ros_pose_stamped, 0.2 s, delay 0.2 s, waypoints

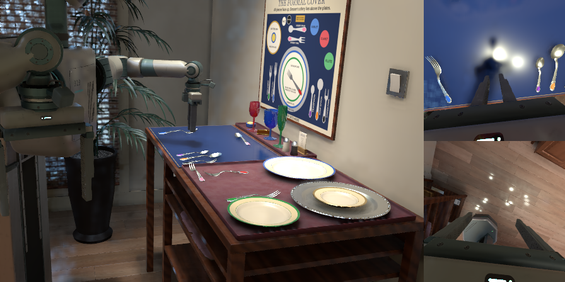R 274 -550 222, 0 0 -100, -77 -64 0, 128. L 351 656 79, 0 1 -100, 40 -91 -1, 28. Base. Camera 625 -1240 532, -9 96 -26, 99 11 4
right_pose: {position: {x: 0.2742, y: -0.5498, z: 0.2217}, orientation: {x: 0.906, y: -0.423, z: 0.000, w: 0.000}}
right_gripper: {position: 0.1280}
left_pose: {position: {x: 0.3511, y: 0.6565, z: 0.0786}, orientation: {x: -0.978, y: -0.207, z: 0.000, w: 0.006}}
left_gripper: {position: 0.0277}
base: {forward: 0.0000, left: 0.0000, turn_left: 0.000}

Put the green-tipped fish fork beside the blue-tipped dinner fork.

right_pose: {position: {x: 0.2741, y: -0.5504, z: 0.2218}, orientation: {x: 0.906, y: -0.423, z: 0.000, w: 0.000}}
left_pose: {position: {x: 0.4137, y: 0.5237, z: 0.0848}, orientation: {x: -0.979, y: -0.206, z: 0.000, w: 0.000}}
base: {forward: -0.0004, left: 0.0004, turn_left: 0.000}
